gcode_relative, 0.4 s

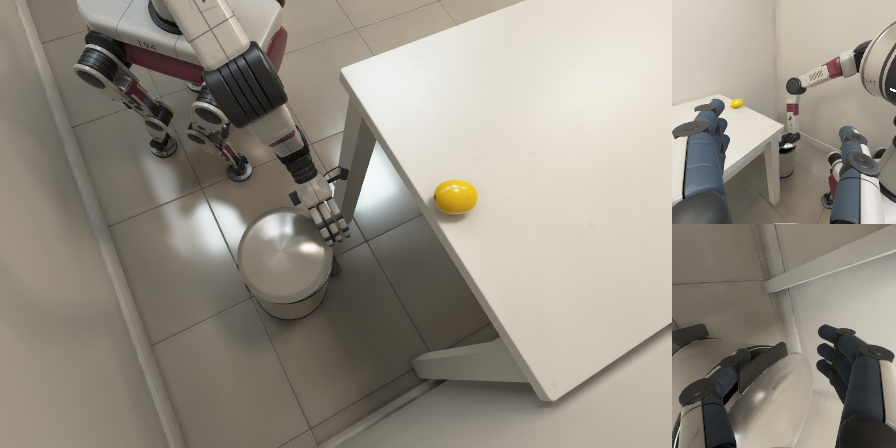R 578 -427 436, 63 -47 -61, 33 -55 77, 78, tips 0 -49 145, 23 47 147, 0 47 147, -23 47 147. L 546 126 996, -11 -99 -9, -99 12 -7, 126, tips 0 76 145, 23 -74 147, 0 -74 147, -23 -74 147. Camera 619 -770 1371, -4 36 -93, 95 30 7

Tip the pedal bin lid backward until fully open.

T1 G91 G1 X-27.9 Y-25.8 Z77.0 A-0.3 B0.2 C-7.0 S77.9
T1 M100 (thumb) 0.0 0.4 0.9
